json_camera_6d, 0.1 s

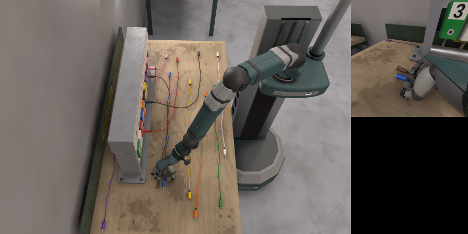R -57 299 1401, -6 94 34, -100 -8 5, 13, tips 17 27 107, 17 66 108, 7 43 75. Base. Camera 1340, 0 -54 -84
{"arm": {"position": [-0.057, 0.299, 1.401], "rotation": [-0.069, 0.332, -0.941, -0.996, -0.076, 0.046], "gripper": 0.013, "thumb": [0.017, 0.027, 0.107], "index": [0.017, 0.066, 0.108], "middle": [0.007, 0.043, 0.075]}, "base": [0.000, 0.000, 0.000]}

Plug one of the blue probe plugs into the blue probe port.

{"arm": {"position": [-0.057, 0.311, 1.395], "rotation": [-0.058, 0.332, -0.941, -0.997, -0.065, 0.039], "gripper": 0.007, "thumb": [0.018, 0.031, 0.107], "index": [0.018, 0.061, 0.108], "middle": [0.007, 0.043, 0.075]}, "base": [0.000, 0.000, 0.000]}
